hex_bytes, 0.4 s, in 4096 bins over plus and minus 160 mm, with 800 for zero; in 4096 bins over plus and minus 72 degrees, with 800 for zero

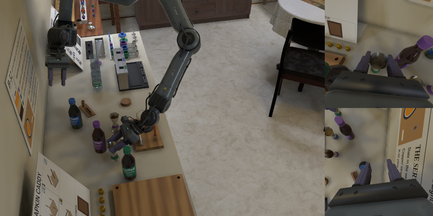R -496 958 1391, -11 90 -42, -86 -29 -42, 46. L -247 1136 1167, -81 53 -24, -28 1 96, 47. Base. Camera 1251, -2 62 78, 100 3 0

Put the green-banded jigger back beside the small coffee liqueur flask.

8008008008008008008336AF7A68CA80082F7E8AE9800800800
